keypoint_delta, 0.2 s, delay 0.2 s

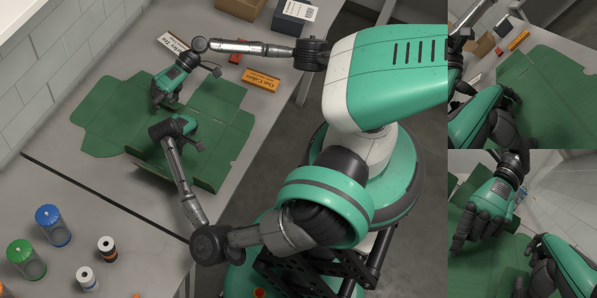R -107 1276 913, -26 93 -27, -65 -38 -66, 25, tips 16 19 106, 16 74 108, 6 44 74, -10 40 66, -22 39 60. L -31 1304 808, -2 100 0, -45 0 -89, 47, tips 15 -4 125, 15 -89 125, 6 -43 73, -10 -41 64, -22 -40 59. Base. Camera 1321, 5 85 52, 100 -6 0

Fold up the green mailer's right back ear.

R485510480512503513516513517t500500500i500500500m500500500r500500500l500499500 L499515501498498487501503495t500501500i500499501m500500500r500500500l500500500 B500500500
